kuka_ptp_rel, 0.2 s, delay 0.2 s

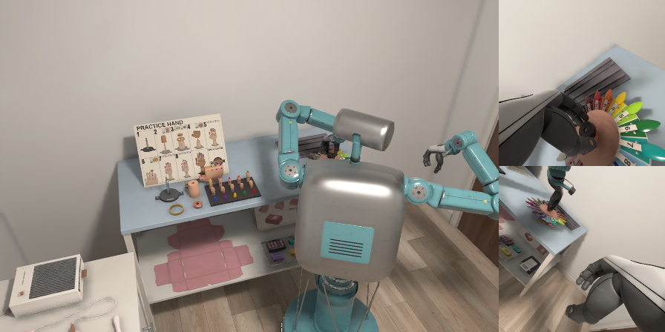R joints -13 81 68 133 105 -86 9, 399 -344 165, -1 0 -100, 86 51 -1, 40, tips 15 20 125, 24 75 125, 7 74 125. L joints 137 16 -110 111 87 -97 135, 522 100 94, 0 0 -100, -68 -73 0, 31, tips 15 -23 125, 24 -69 126, 7 -69 126. Torso joints 134. Base. Camera -1191 83 1221, 79 20 -58, 23 -97 -2

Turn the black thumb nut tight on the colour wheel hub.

R: PTP_REL {A1 0.04, A2 -0.15, A3 0.07, A4 0.02, A5 0.04, A6 -0.11, A7 -0.08}
L: PTP_REL {A1 -0.24, A2 -0.37, A3 0.11, A4 -0.89, A5 0.86, A6 -0.67, A7 1.49}
L: GRIP(28.6)
L: SET_thumb({thumb_x 0.7, thumb_y -1.3, thumb_z 0.3})
